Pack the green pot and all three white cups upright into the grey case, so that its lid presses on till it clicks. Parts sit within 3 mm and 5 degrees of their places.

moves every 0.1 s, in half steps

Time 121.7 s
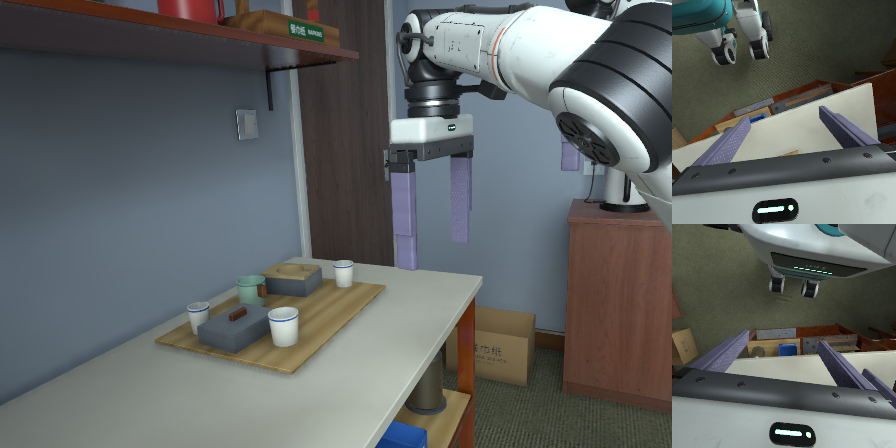C513 R604529443500600500435500424128e669489470 L535549397500600500435500424128e554502328

hold
R500496500 L500496500
R500484500e500484500 L500484500e500484500
R500468500e500466500 L500468500e500466500
R500456500e500458500 L500454500e500458500
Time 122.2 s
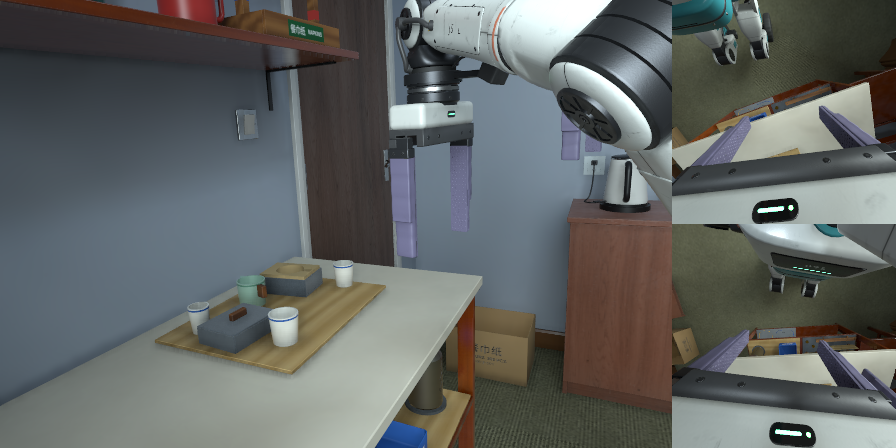C513 R604524443500600500435500424128e669485470 L535544397500600500435500424128e554499328

R500450500e498458497 L500450500e501458502
R500452500e498460497 L500454500e501458502
R500460500e500460500 L500460500e500460500
R500462500e501460502 L500462500e500460500
R500460500e500460500 L500460500e500460500
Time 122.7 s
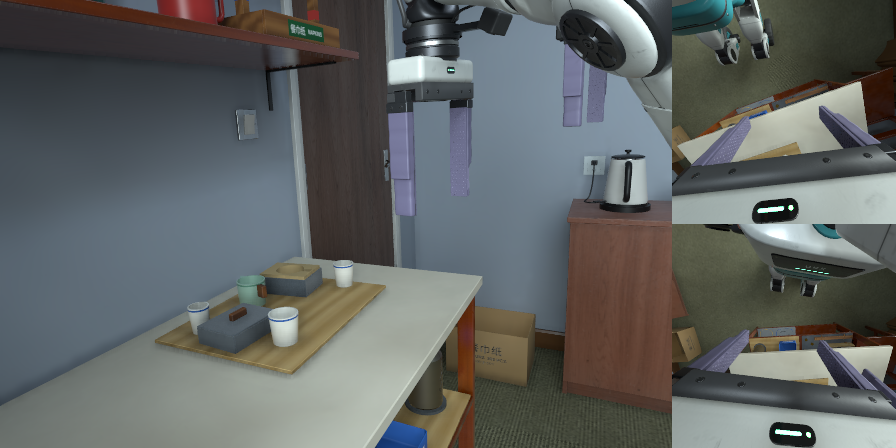C513 R604511443500600500435500424128e669474470 L534532397500600500435500424128e554487328

R500460500e500460500 L500460500e500460500
R500464500e501460502 L500462500e500460500
R500472500e504462505 L500472500e498462497
R500486500e502476503 L500488500e498478497
L500498500
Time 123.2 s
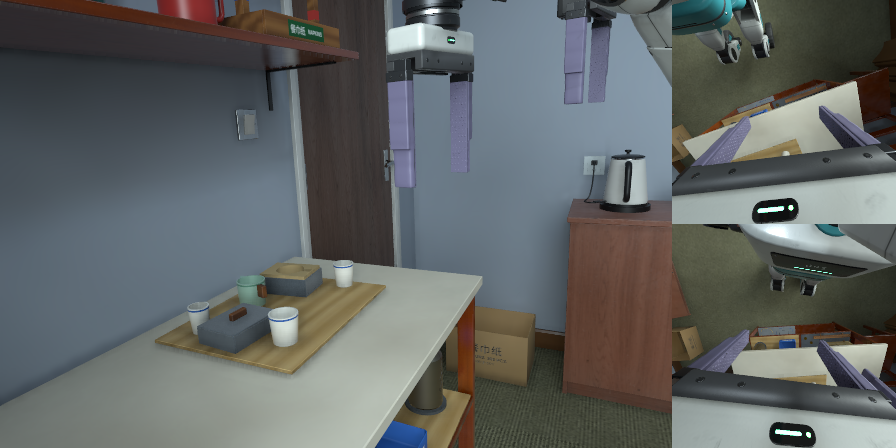C513 R604504443500600500435500424128e669464470 L535524397500600500435500424128e554477328

hold
hold
hold
hold
B504500495
B513500484
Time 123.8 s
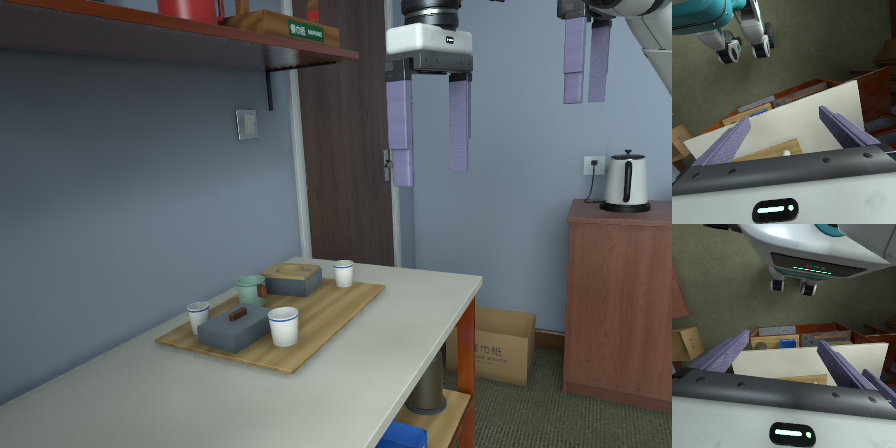C513 R604504444500600500434500425128e669464470 L534524399500600500434500425128e553478329

B523499470
B533499458
L499502506 B541498448
R500500503 B548497439
B553497433
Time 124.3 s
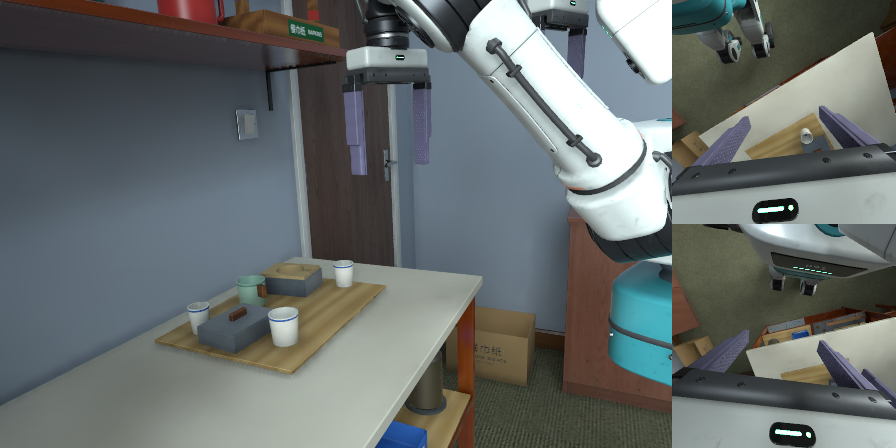C513 R602504465500600500423500437128e670464480 L525525432500600500423500437128e531478361

B556497429
B556496427
B555496428
R503500500 B553496432
B549497438
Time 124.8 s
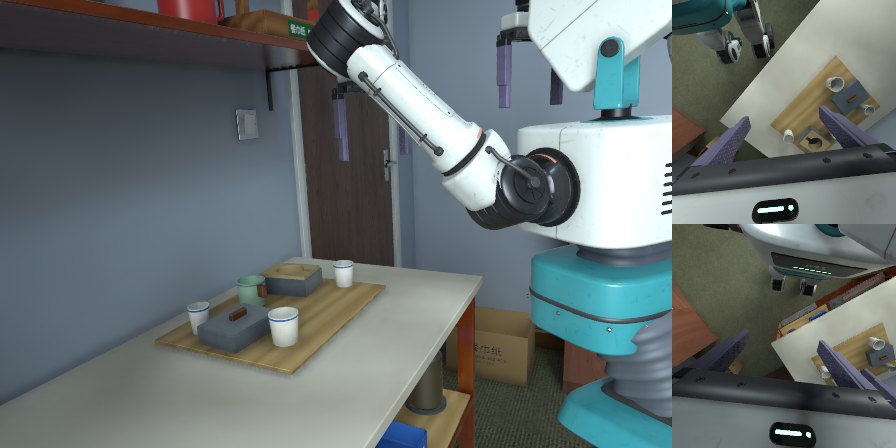C513 R606504503500600500407500463128e675464495 L523525495500600500407500463128e509477418

B542498446
B534499456
B525499468
B515499480
L499498496
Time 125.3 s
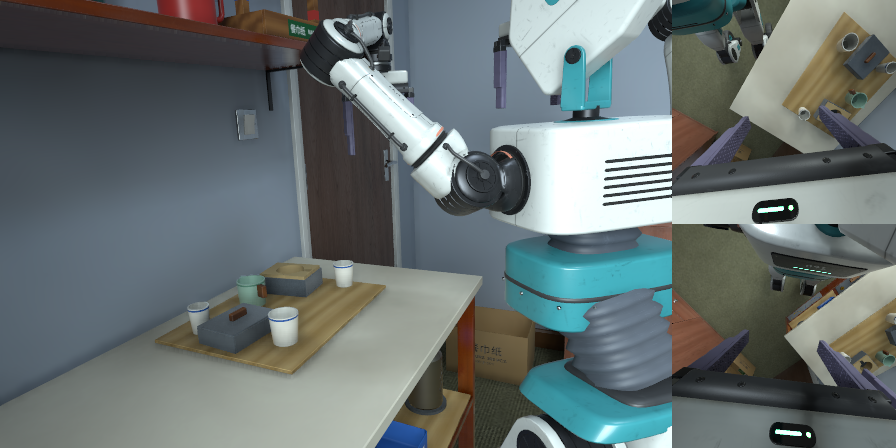C513 R611504519500600500403500475128e680464503 L528525521500600499403500475128e504477452

R499498496
hold
hold
hold
hold
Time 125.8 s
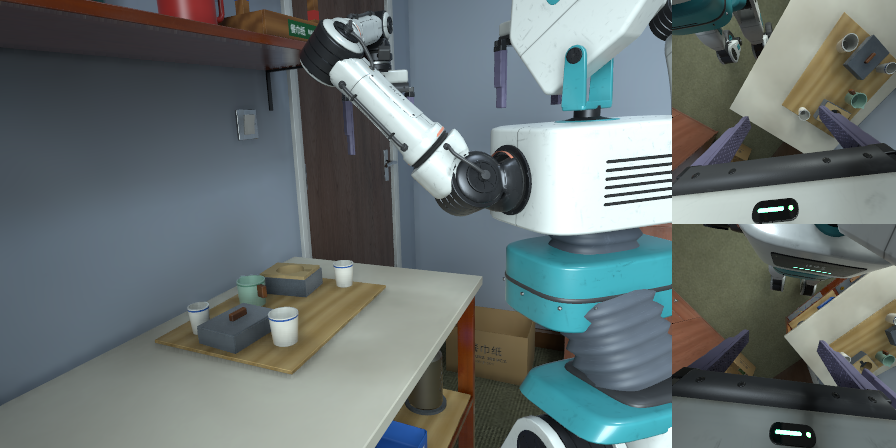C513 R611504518500600500403500475128e680464502 L528524520500600500403500475128e504478452

hold
L487518500500500500460e483518501
L470540501500500500460e464538503
L453562501500500500460e448558502
L442576500500500500464
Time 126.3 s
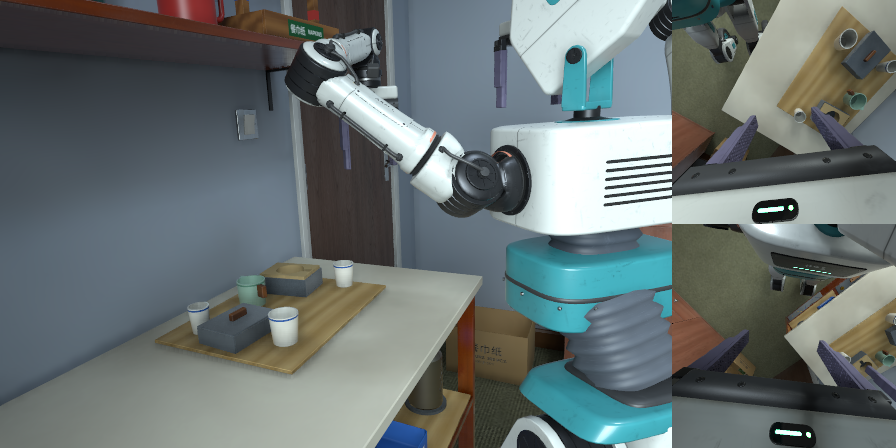C513 R611504518500600500403500475128e680464503 L520535520500600500403500475090e497485452

L437584501e453562488
L434586500e456566489
L432584500
L429580500500498500500
L424576501
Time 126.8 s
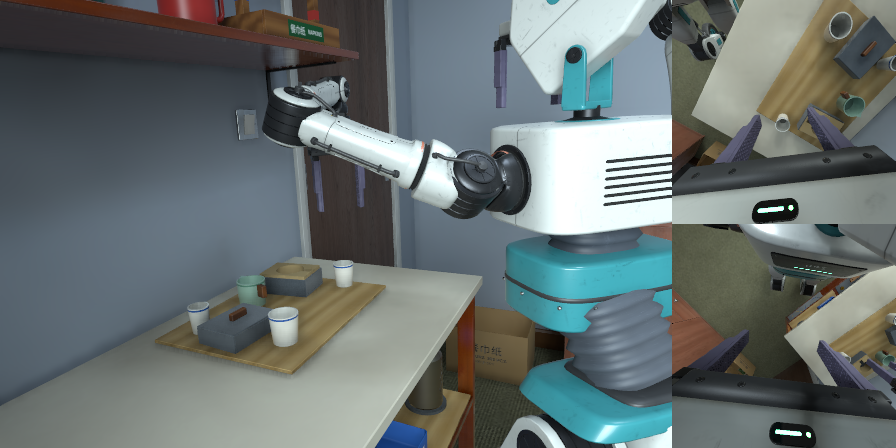C513 R611504518500600500403500475128e680464503 L501558520501600500403501474086e485502449

L420574502
L417570501
L413564502e484548492
L410558502e486548495
L407554501e493530501
